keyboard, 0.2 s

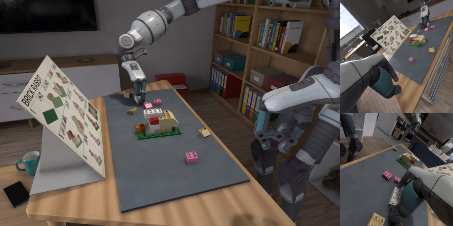R -140 439 992, 1 100 -1, 41 -2 -91, 36, tips 21 19 153, 21 96 154, 9 54 84. L 233 292 413, 0 100 0, 97 0 -23, 4, tips 22 -40 153, 24 -75 155, 9 -54 93. Camera 471, 0 47 88, 100 -1 0

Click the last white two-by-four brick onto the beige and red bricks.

R> x15 middle 0 0 -2 L> x1
